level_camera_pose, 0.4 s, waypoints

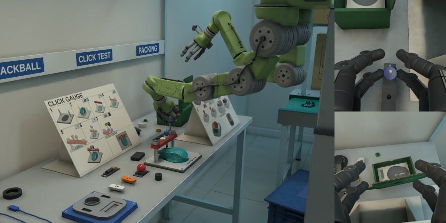R 116 198 1883, -57 74 35, 53 0 85, 74, tips 18 -45 146, 18 45 147, -18 45 147, -18 -45 147. L 21 478 1702, 32 74 59, 90 -4 -44, 16, tips 19 16 146, 18 -16 146, -18 -17 147, -18 18 147. Base. Camera 562, 0 25 97, 100 -1 0
R529549721443574535553500585074t500500500i500500500m500500500r500500500 L505620675532574559590496456016t500500500i500500500m500500500r500500500 B500500500

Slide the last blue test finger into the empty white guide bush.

R529549721443574535553500585075m500499500 L505615675m500503499r500495498
